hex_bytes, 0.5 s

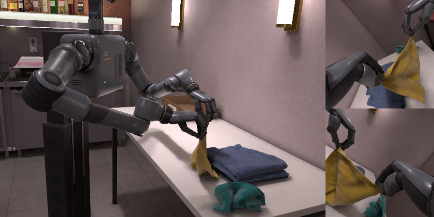R 143 358 1016, 53 84 8, 83 -54 11, 0, tips 16 46 120, 24 53 123, 6 59 125, -13 52 121. L 205 357 1230, 21 96 -20, -68 29 67, 2, tips 16 -41 122, 25 -59 124, 6 -59 125, -13 -53 121. Base. Camera 1367, 1 25 97, 100 -4 0

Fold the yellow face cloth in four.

7AAA6D5CAA1D7978A6FFF80080080080080080080080080080080080071862553F78C7C670EFFF800800800800800800800800800800800800800800800
